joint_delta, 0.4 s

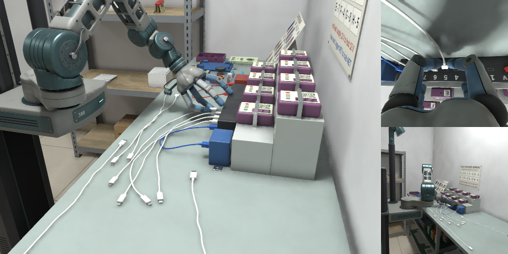R joints 37 -112 43 108 45 15 16, 518 222 852, 69 -7 -72, 57 67 48, 81, tips 0 -20 157, 20 0 156, 0 80 158, -87 0 158. Torso joints 576. Base. Camera 743 -795 1276, -26 86 -44, 96 28 -1

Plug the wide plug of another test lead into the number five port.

R488523512480506505491485t500512495i479500488m500500500r500500500 B500500500
